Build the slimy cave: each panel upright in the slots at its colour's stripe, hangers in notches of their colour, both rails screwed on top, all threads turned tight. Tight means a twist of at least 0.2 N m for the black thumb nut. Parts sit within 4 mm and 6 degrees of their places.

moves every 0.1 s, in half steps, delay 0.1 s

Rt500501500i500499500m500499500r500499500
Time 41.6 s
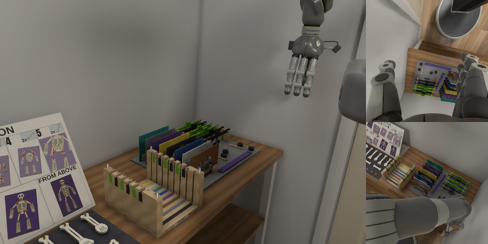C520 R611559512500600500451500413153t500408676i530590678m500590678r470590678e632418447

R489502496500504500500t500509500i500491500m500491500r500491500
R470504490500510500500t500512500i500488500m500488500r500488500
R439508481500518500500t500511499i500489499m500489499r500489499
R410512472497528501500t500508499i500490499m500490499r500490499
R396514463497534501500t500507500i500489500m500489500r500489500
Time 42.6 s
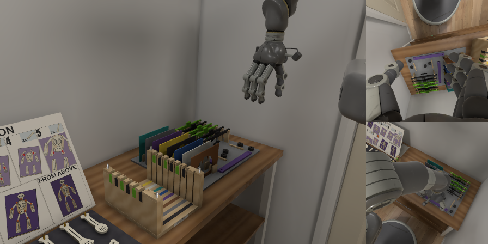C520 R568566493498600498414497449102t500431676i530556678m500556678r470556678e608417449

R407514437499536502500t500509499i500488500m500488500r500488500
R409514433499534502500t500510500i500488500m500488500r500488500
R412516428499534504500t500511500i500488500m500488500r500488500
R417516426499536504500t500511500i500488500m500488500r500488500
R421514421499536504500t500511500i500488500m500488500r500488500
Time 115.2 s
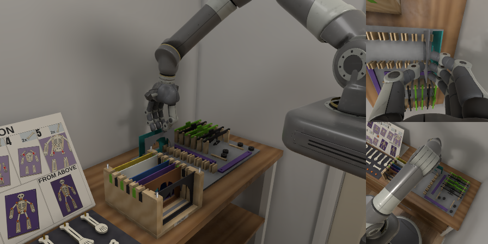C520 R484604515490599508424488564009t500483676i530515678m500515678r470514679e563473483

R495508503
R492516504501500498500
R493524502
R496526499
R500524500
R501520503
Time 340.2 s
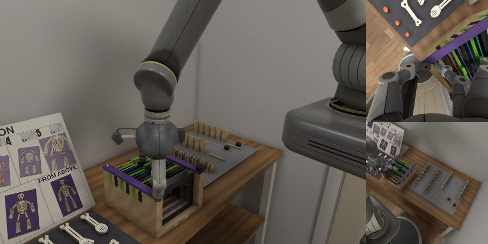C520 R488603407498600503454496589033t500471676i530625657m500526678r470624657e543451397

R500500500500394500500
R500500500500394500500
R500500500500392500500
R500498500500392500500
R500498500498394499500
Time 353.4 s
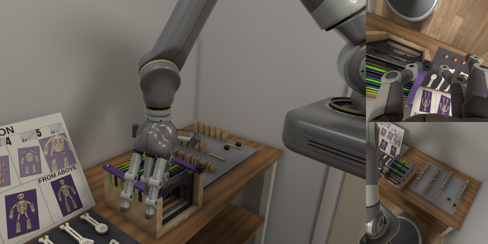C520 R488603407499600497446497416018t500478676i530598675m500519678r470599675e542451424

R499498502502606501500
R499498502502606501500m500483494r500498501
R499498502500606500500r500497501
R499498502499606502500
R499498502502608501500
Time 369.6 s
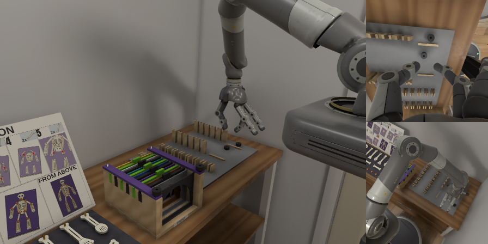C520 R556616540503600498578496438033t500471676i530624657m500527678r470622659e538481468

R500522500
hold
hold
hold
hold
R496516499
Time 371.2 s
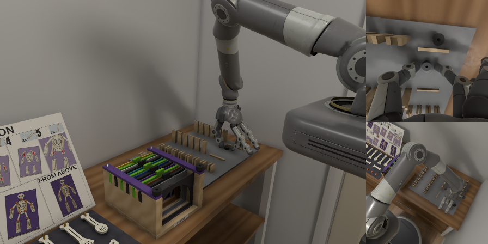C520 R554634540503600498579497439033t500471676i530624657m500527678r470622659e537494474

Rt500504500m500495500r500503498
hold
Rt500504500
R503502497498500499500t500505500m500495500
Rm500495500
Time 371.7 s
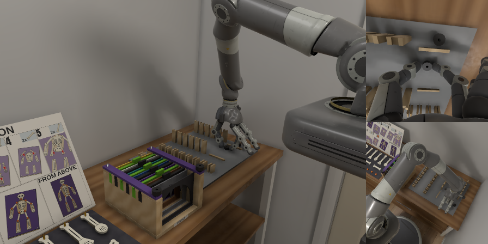C520 R554634540502600498579497439026t500473676i530624657m500522678r470624657e537494474

Rt500505500
R501504498t500505500
Rt500505498i500499501m500493497r500499501
Rt500513495i500494505m500480492r500494505
Rt500520491i500493506m500469485r500493506
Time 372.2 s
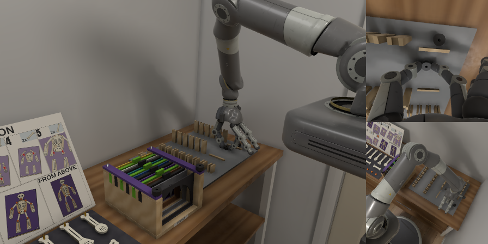C520 R554634540502600498579497439019t500475676i530623658m500518677r470623658e537494474

Rt500520492i500492506m500473487r500492506
R503504497i500492506r500492506
Rt500518493i500492506m500474488r500492506
Ri500492505r500492505
Ri500492505r500492505
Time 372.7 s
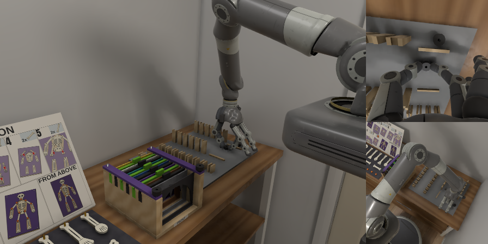C520 R554634540502600498579497439018t500476675i530611667m500517677r470611667e537494474

Ri500492505r500492505
Ri500492505r500492505
R503492497i500492505r500492505
R503470497i500491504r500491504
R498438499
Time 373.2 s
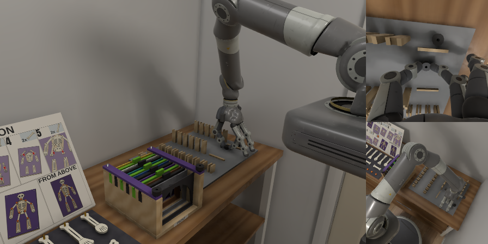C520 R554631540503600498579497439018t500477675i530599674m500517677r470599674e537492473

R498412499
R500400500
R500396500
R496398494498496499500
R486400487498488499500
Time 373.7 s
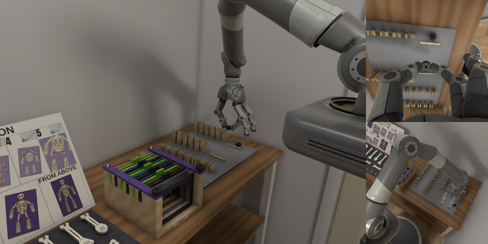C520 R554605539503600498580497440018t500477675i530595676m500517677r470595676e539475464

R469412473500474500500
R448432453500458500500
R429458434498444499500
R419482426499436497500
R416496423499432497500
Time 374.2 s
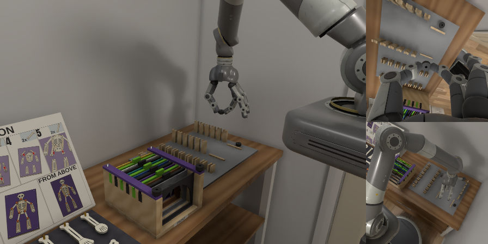C520 R539589526503600500597497478018t500477675i530595676m500517677r470595676e541460448

R413500420498430499500
R415502421497432501500
R414500422499432502500
R416500423500432500500
R415500421500432500500
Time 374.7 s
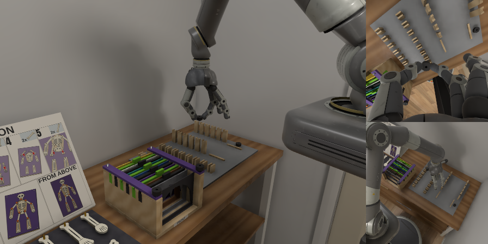C520 R516589504503600502590496543018t500477675i530595676m500517677r470595676e542454435

R415500421497432501500
R416500423497432501500
R416500423499432502500
R417500421500432500500
R417500421500432500500
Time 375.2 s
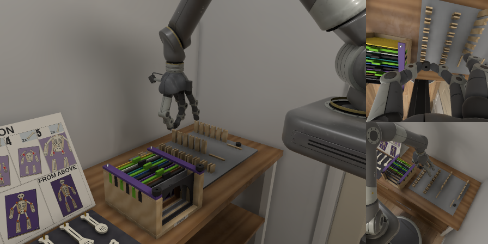C520 R492589482502600503545496589018t500477675i530595676m500517677r470595676e540453427

R417500421499432502500
R416500423499432502500
R416500423499432502500
R416500423500434500500
R414500422500432500500
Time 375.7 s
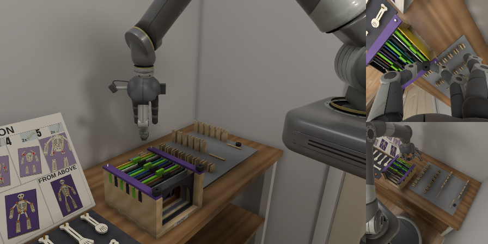C520 R469589461500600504481496598018t500477675i530595676m500517677r470595676e536456422

R418500424499434502500
R424500430499438502500
R439508443499450502500
R457522460499466502500
R476532477498480499500
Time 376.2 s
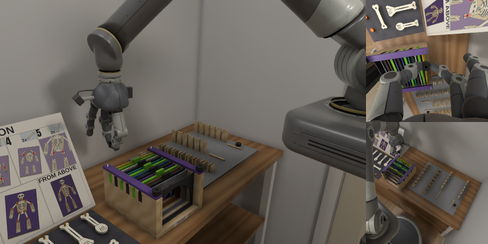C520 R450592443498600503433497575018t500477675i530595676m500517677r470595676e529464420

R492534491
R500524500
R502510501
hold
R500500500501500503500
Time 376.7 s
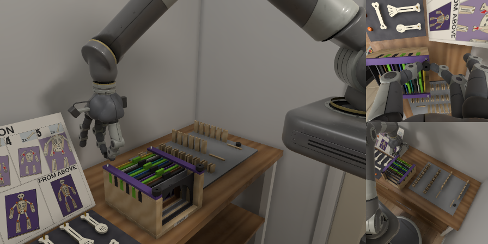C520 R449597442498600502432497574018t500477675i530595676m500517677r470595676e527467421

hold
R502498501500500500500
hold
R499500502
hold
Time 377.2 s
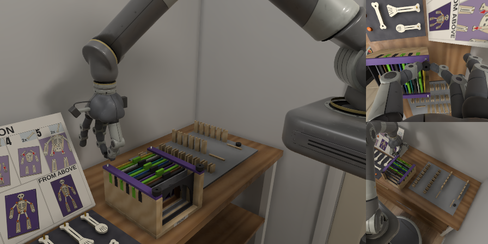C520 R449597442497600502432497573018t500477675i530595676m500517677r470595676e527467420

hold
hold
R499510497i500499501m500475489r500499501
R497522495
R497522497
R498516499
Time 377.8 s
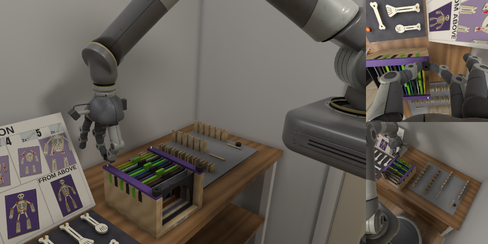C520 R449600442498600502432497573018t500477675i530595676m500517677r470595676e525469420

R500512500
R502510501
R502506501
hold
hold
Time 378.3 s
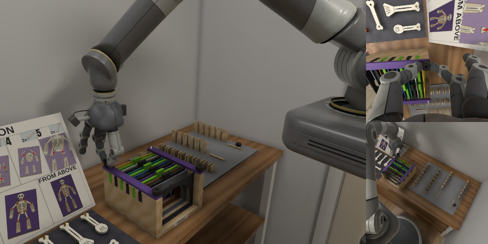C520 R449602442497600502432497573018t500477675i530594676m500517677r470594676e524470421

R500500500500514500500
R500500500500532500500
R498500499500552500500
R500500500501568498500
R500500500500586500500
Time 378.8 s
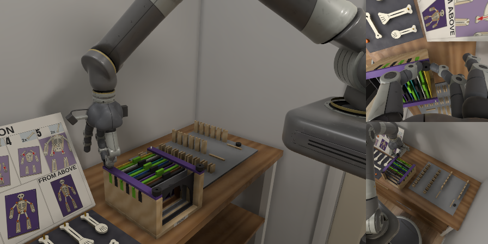C520 R449602442498600503457497590018t500477675i530594676m500517677r470594676e523472416

R500500500500600500500
R500500500500604500500
R500500500502604501500
R500500500502604501500
R500500500500604500500
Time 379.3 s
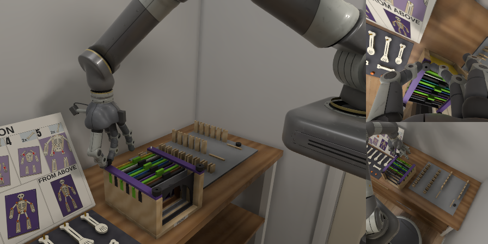C520 R449602442502600503548496588018t500477675i530594676m500517677r470594676e521476405

R500500500500604500500
R500500500500604500500t500516494
R500500500500604500500
R500500500500606500500
R501500498502606501500
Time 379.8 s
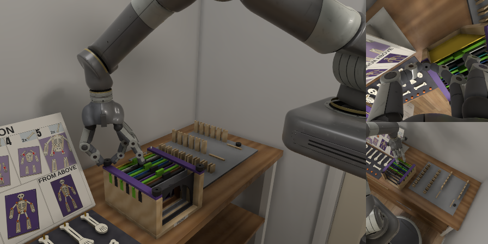C520 R450602442504600500600496506018t500477675i530594676m500518677r470594676e519482397

R501500498502604501500
R501500498500604500500e495530465
R500500500500600500500e493542458
R500500500500574500500e495542458
R500500500500544500500m500476489e496536467
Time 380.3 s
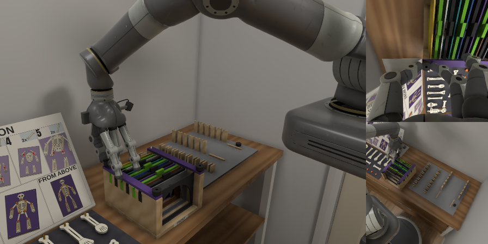C520 R450602441503600498562496422018t500477675i530594676m500517677r470594676e517492386

R500500500500532500500e497542465
R500500500502530501500e494568454
R502502501502532501500e497590446
R502500501500532500500e496610454
R501500503500530500500e499622466
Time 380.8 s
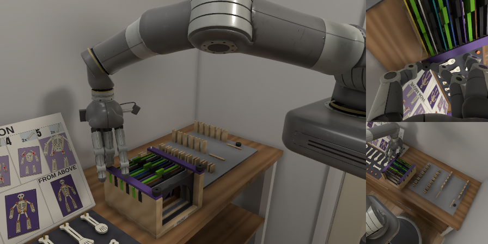C520 R450602441502600497533497406018t500477675i530594677m500517677r470594676e516512374

R499500502500528500500
R499500502500528500500e508634494
R499500502499528502500e512648508
R500500500499522502500e511616516
R500500500
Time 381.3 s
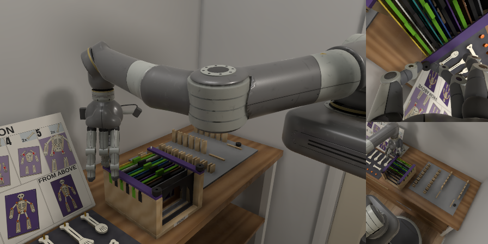C520 R449603441501600497507497400018t500477675i530594677m500517677r470594676e518545373

R500500500
R500500500500500500500
hold
hold
R500500500500498500500t500508497m500487495
R497500501500496500500t500501500m500499500
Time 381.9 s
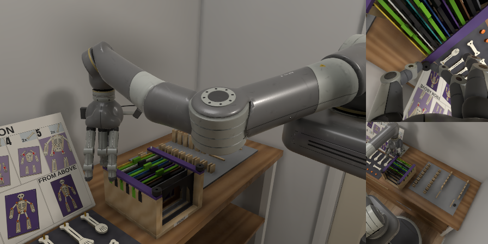C520 R449602441500600497505497400018t500477675i530594677m500517677r470594676e518546374

R497500501500492500500t500499500m500501500
R499500502500484500500t500498500m500503500
R499500502500464500500t500497500m500503500
R501500503500442500500t500496500m500504500e496480499
R502500501501418498500
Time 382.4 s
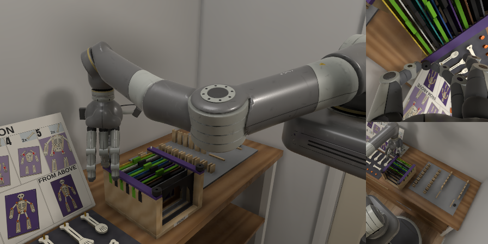C520 R449602441501600497532497405026t500473676i530594677m500521678r470594676e518543374

R502500501501400498500i500506497m500504500r500506497
R502500501500394500500t500501500i500515492m500503500r500515492e496462494
R501498503500392500500t500501500i500517491m500503500r500517491
R501498503500392500500i500516490r500516490e497464495
R500498500500392500500i500516489r500516489
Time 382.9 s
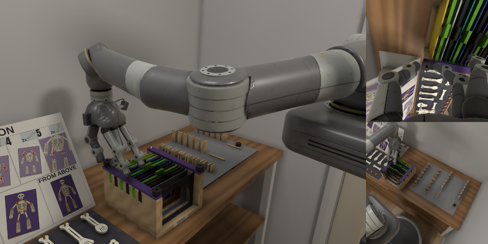C520 R449602441503600499594497466031t500472676i530609669m500526678r470609669e517533372

R500500500500392500500i500513490r500513490e500462494
R502498501500392500500
R502498501500392500500i500504496r500504497e503466492
R500498500502392501500i500504497r500503497
R500500500502394501500i500505496
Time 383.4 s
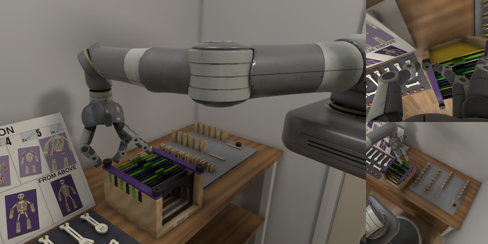C520 R449602442503600502577497564031t500472676i530621660m500526678r470623659e517522370

R500500500500396500500i500504496e502458501
R500498500501398498500i500501499
R502498501501398498500e503458505
R500498500500398500500i500503497
R499498502500398500500i500503497e503458509
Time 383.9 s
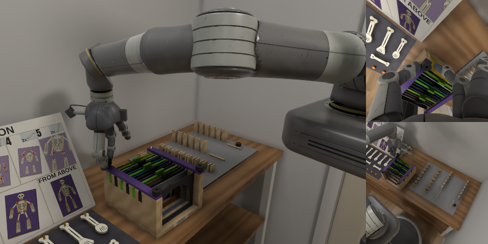C520 R449602442500600504488496599031t500472676i530623659m500526678r470625657e518510372

R499498502500412500500
R500500500500432500500
R501498498500460500500
R502498501500486500500
R502500501500498500500
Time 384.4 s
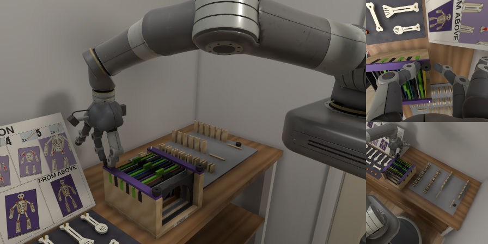C520 R449602441498600503432496573031t500472676i530623659m500526678r470625657e518502374

hold
Rt500502500i500502498m500499500
R502500501500502500500t500505500m500495500
R503500503500504500500
R503500503500504500500t500505500m500495500
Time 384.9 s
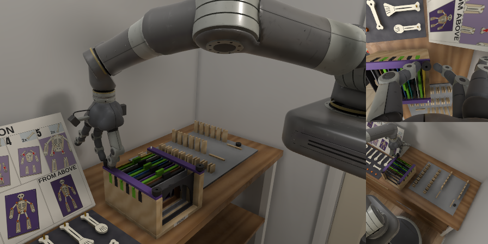C520 R449602442498600503433496574025t500475676i530622660m500523678r470625657e518503374

R501500503500504500500t500502500m500495500
R500500500500506500500m500499500
R500500500500508500500t500505498i500501499m500494498r500497503e500512494
R500500500500514500500t500509497i500498502m500488495r500493506
R499500502500520500500t500512496i500494505m500484494
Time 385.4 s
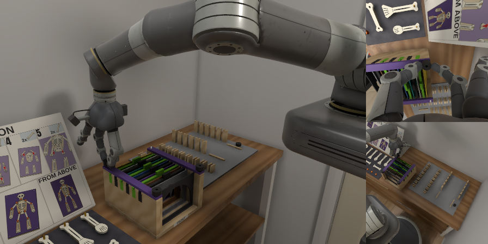C520 R450602442498600503437497578021t500476676i530621660m500520678r470624658e518504373

R500500500500534500500i500492506r500492506
R502500501500552500500t500512496i500491507m500484494r500492506
R499500502500574500500i500493505r500492506e499534489
R499500502500594500500i500493505r500492505
R501500503500602500500i500496502r500492505e499548489
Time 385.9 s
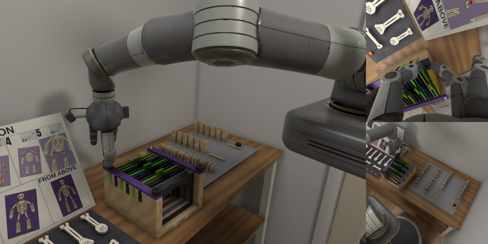C520 R450602442500600503483497598019t500477676i530611668m500519677r470612667e518512371

R501500503502604501500i500497502r500492505
R501500503502606501500i500498501r500492505
R501500503500606500500i500495503m500485494r500492505e497542501
R501500503500606500500i500497502r500494503
R501500503500606500500i500497502
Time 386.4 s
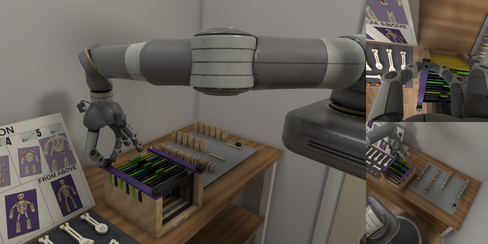C520 R450602441503600502580496559019t500477676i530604672m500519677r470600675e517523370

R501500503500606500500e497542508
R501500504500606500500r500497501
R501500503500606500500i500500499r500497501
R503500503500606500500e503540505
R503500503500606500500i500499500
